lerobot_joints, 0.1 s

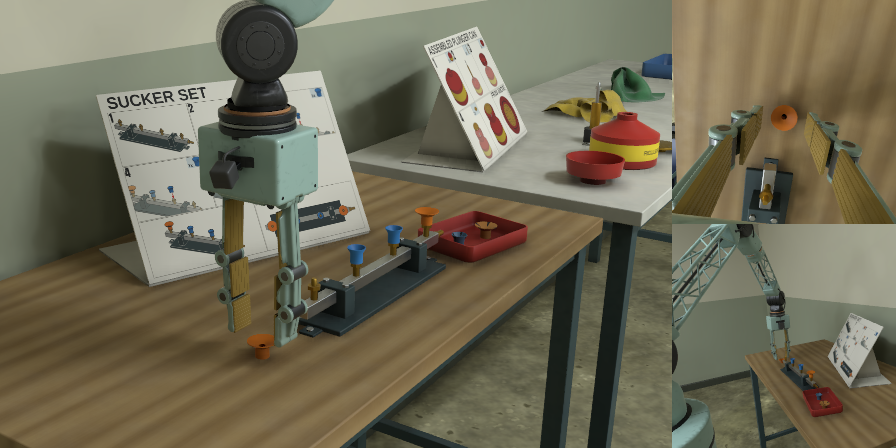R joints 45 49 93 0 38 -44, 630 -594 904, 0 0 -100, -1 -100 0, 60. Torso joints 161. Base. Camera 1420 41 1370, -79 -52 -32, -56 83 1
{"j1.pos": 44.7, "j2.pos": 48.7, "j3.pos": 93.0, "j4.pos": -0.1, "j5.pos": 38.4, "j6.pos": -44.2, "grip.pos": 34, "t1.pos": 161.0, "forward.pos": 0.0, "left.pos": 0.0, "turn_left.pos": 0.0}

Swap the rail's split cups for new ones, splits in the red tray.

{"j1.pos": 44.7, "j2.pos": 49.8, "j3.pos": 93.0, "j4.pos": -0.1, "j5.pos": 37.1, "j6.pos": -44.2, "grip.pos": 27, "t1.pos": 161.0, "forward.pos": -0.1, "left.pos": 0.0, "turn_left.pos": 0.0}
